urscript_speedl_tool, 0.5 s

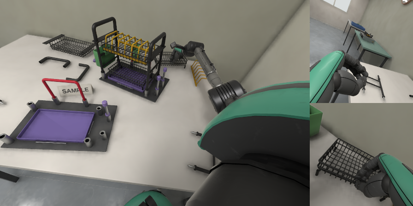R 165 427 751, -18 97 19, -11 -21 97, 0, tips 14 41 124, 24 54 126, 6 55 125, -10 42 56, -22 41 51. L -505 242 56, -19 38 91, 97 18 13, 0, tips 16 -45 121, 24 -54 125, 6 -52 124, -9 -40 58, -21 -37 54. Base. Head -40 40. Camera 482, 9 74 67, 99 -12 0

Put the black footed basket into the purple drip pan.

speedl(in_tool([0.004, 0.003, -0.022, -0.09, 0.01, -0.01]), a=5) # right
rq_move(255) # right
set_thumb([0.000, 0.000, 0.000]) # right
set_index([0.000, 0.000, 0.000]) # right
set_middle([0.000, 0.000, 0.000]) # right
set_ring([0.001, 0.002, -0.002]) # right
set_little([0.001, -0.003, 0.000]) # right
speedl(in_tool([0.000, 0.000, 0.000, 0.00, 0.00, 0.00]), a=5) # left
rq_move(255) # left
set_thumb([0.000, 0.000, 0.000]) # left
set_index([0.000, 0.000, 0.000]) # left
set_middle([0.000, 0.000, 0.000]) # left
set_ring([0.000, 0.000, 0.000]) # left
set_little([0.000, 0.000, 0.000]) # left
set_base([0.000, 0.000, 0.000])
set_head([0.00, 0.00])
